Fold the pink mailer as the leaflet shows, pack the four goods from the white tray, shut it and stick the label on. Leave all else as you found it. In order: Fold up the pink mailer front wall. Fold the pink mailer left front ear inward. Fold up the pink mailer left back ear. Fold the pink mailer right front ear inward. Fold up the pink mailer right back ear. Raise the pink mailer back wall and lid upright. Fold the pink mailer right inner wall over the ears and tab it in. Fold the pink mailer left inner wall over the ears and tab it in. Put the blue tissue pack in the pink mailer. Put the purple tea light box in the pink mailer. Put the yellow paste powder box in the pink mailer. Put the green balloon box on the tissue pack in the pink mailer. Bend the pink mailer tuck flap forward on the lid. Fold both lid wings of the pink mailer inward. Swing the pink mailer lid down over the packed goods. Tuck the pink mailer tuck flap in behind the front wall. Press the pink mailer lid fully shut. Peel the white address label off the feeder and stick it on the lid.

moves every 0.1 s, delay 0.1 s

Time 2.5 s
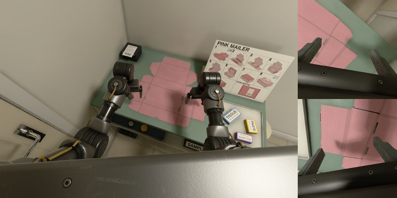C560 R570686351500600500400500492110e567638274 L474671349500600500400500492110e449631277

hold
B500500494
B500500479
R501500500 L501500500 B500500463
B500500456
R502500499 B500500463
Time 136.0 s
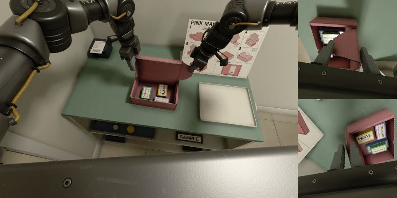C560 R551635369480597513462505407013e610541327 L482635376515599497533498594058e440550328

R499499500500500500487
hold
hold
hold
hold
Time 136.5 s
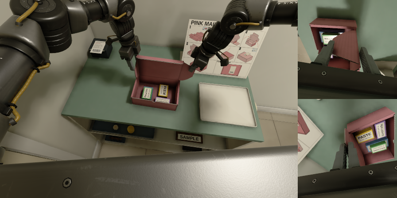C560 R551635369480597513462505407003e610540327 L483635376515599497533498594058e440550328

hold
hold
hold
hold
R498500497500510501500
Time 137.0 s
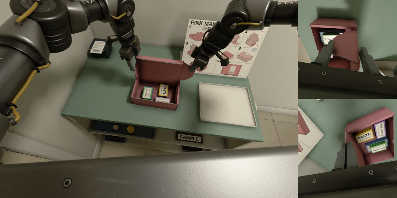C560 R551635369480597513462505407002e610540327 L482635376515599497533498594058e440550328

R496500495500520501500
R495501493500526501500
R494501492500526501500
R493501492500526501500e495501503
R492500493500526502500e491501505
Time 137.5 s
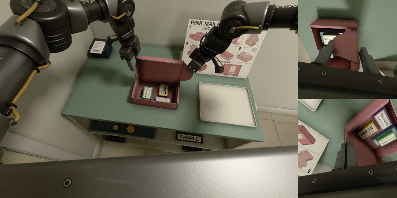C560 R549635366484597520433504426002e610542327 L482635376515599497533498594058e440550328

R491500493500526502500e488499506
R490500494500526502500e486501507
R490500495500526501500
R489500496499526502500
R489501496500526502500
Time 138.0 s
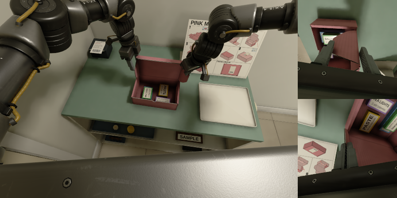C560 R545635363492596526407503462002e604543330 L482635376515599497533498594058e440550328

R490500497500523501500
R497500499500506500500
R505500501499488500500
R510500503500476499500e519497492
R512500503500473499500
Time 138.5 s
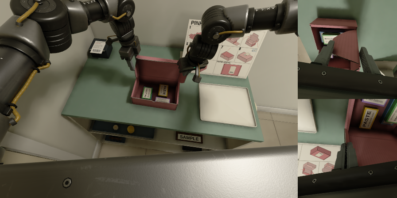C560 R544635362494596526404502473002e601544332 L483636376515599497533497594058e441551328

R511500505500473499500
R510500506500474499500
R509500507500474498500 L499500500
R508500507500476499513
R505500505500483499500
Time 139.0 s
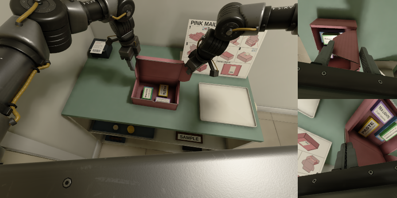C560 R548635365485597521426503432002e609543328 L482635376515599497533497594058e440551328

R504500501501492499500
R510499493501497499500e508496495
R518498486500499500540e518495489
R521497485500498500540
R519497490501495499540
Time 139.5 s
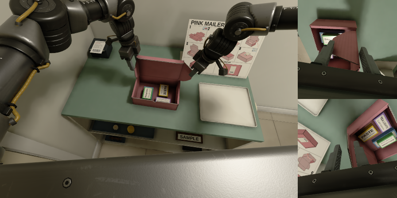C561 R554634363483597519435504424036e614541325 L482635376515599497533498594058e440550328

R515497501504485495529
R510497511506476492500
R506495518507471490500
R504495521508470490500
R505495523508470490500e491491505
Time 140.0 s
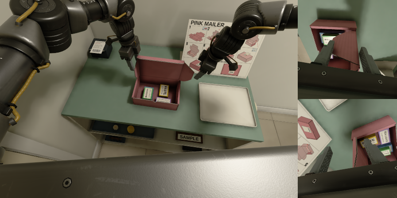C561 R560633366487597522465516408072e617539323 L482635376515599497533498594058e440550328

R505496521508472491500e492490504
R503496514505481494500e494494503
Re498499501
R500499501
hold
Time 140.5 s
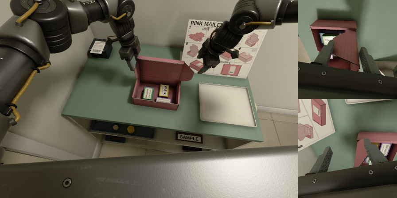C561 R561632373489596527498527404072e614537324 L482636376515599497533498594058e440551328

hold
hold
hold
R500501499
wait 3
R498504506493498501500
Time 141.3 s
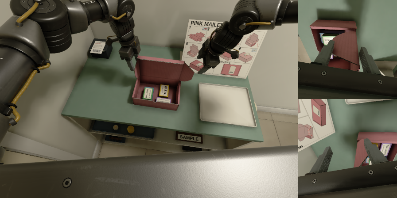C560 R561632373489596527498527404072e614537324 L482636376515599497533498594058e440551328

R495507511486496502500
R490506511486497502500
R486504506490498501500
R485502498
R486500491
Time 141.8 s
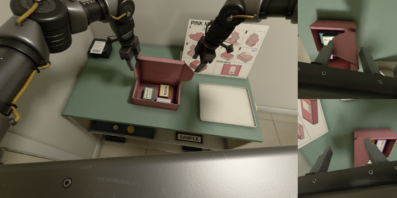C561 R557634376486599509501509400072e606538328 L482636376515599497533498594058e440551327

R484500486
R481500485
R476501487e490497504
R475500490499500500486
R476500492 L502500499
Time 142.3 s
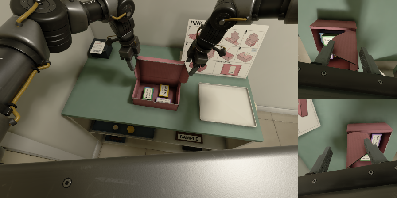C560 R548635370486599509501509400072e602538331 L482636376515599497533498594058e440551328

R480499492499500501500 L504500498
R486502493497500501500 L507500497
R490504494495499502500 L507500497500499500500
R494504496495499501500 L507500498
L505501498
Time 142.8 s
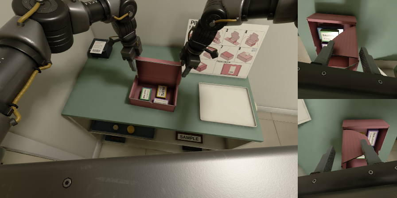C560 R540635367485599504502504400058e596539333 L485636375515599497532498595058e441551328

hold
R499500500 L502500498
L502500499500499500500
R500500500
hold
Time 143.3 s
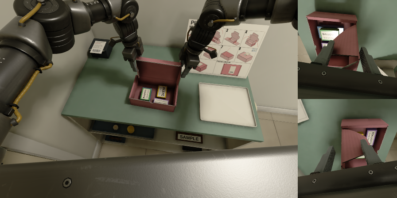C560 R540636367485599502503503400058e595539333 L486636375515599497532498595058e442551328

hold
R499500498500500501489 L500500502500500500489
R499500497 L500500504
R497501497500501500500 L500500504
R496501499500502500500 L498500502
R493501500500502500500 L495500500500501499500
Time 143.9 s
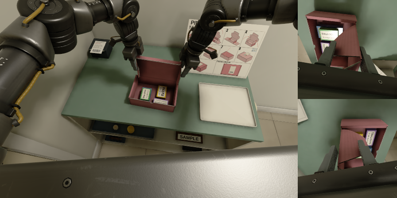C560 R540636366485599502502503400047e596540333 L486636376515599497531498595048e443551328

R493500501500502500500 L493500500500502500500
L493500499
L494500499500501500500
L496500499
hold
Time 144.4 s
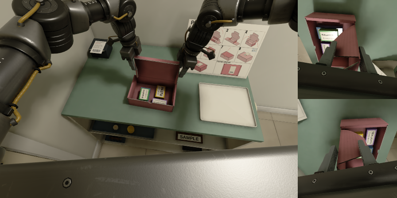C561 R538636366485599503500503400047e594540333 L483636376515599497533497594047e441551328

hold
R499500500
R496500500
R494500500
R492501500
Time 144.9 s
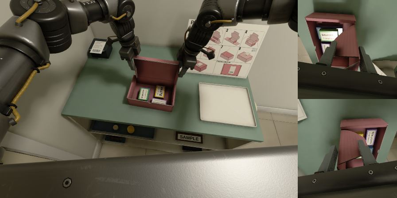C560 R537636366485599503500503400047e594540334 L483636376515599497534497594047e440551328

R492501500
hold
hold
hold
R498504494503501500500 L499504494502500500500
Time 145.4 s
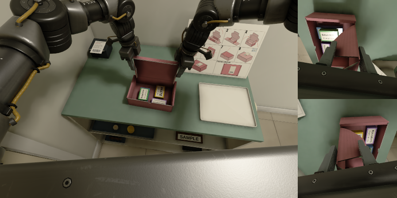C560 R535636366485599503500503400047e592540334 L483636376515599497534497594047e440551328

R497508489507502499500 L497508488506500499500
R496511485509502498500 L496512485509499498500
R495512485510502498500 L495514484510498498500
R495513486511501498500 L495516485509498498500
R496515487511501498500 L496518486509498499500
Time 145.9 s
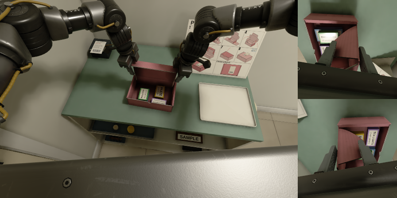C560 R534640362487598517497517401048e594542335 L482638371518598512532483593049e425554328

R497516487510502498500e492508503 L496520487509498499500
R497516487510502498500 L496520487509498499500
R496518487509501498500 L496521487508498499500
R497519488508501497500 L496522488507498500500
R497521489508502497500 L496524489506498500500e492516495
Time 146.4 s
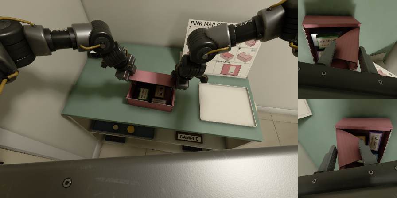C560 R532645356491592537495537407048e591546336 L480644365522592532528462588050e410561325

R498523490508502497500 L496525491506497501507e495515496
R499525492508502497500 L495526492506497501500
R500525494506502497500 L495526495504497502500
R501521497503502498500 L495522498500497502500
R501515499499501498500
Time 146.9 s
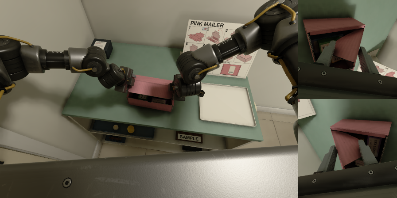C560 R531651352494584554494553416049e582555338 L479651360526583550524444579053e402570321

hold
hold
hold
R502509501
hold
hold
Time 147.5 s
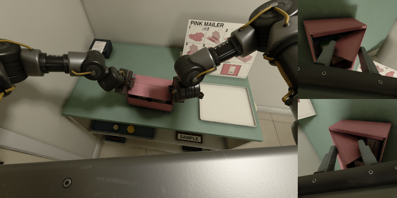C560 R531652351494584554494554416049e580556338 L479652360526582551524443579053e401571319

L495507502494498505511
L494504501
L490502501
L490497501495499502500
L482496502
L477494506497500500460
